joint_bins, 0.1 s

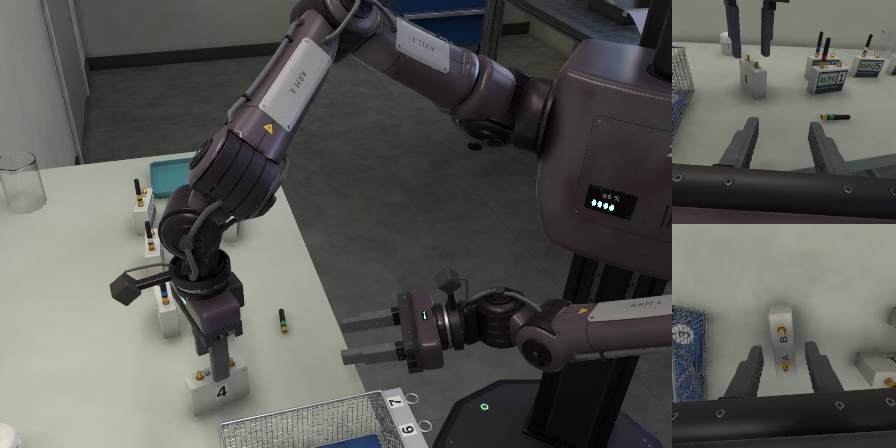R joints -46 142 23 77 -61 40 -32, 553 -418 80, 0 0 -100, -48 -88 0, 42. L joints 92 -7 -128 99 25 -44 -83, 409 -296 48, 49 -85 -21, -87 -50 0, 50. Torso joints 565. Camera 1002 8 692, -73 -40 -56, -49 87 1

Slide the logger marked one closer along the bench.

135 131 127 126 121 134 126 98 128 128 128 128 127 128 128 117 127
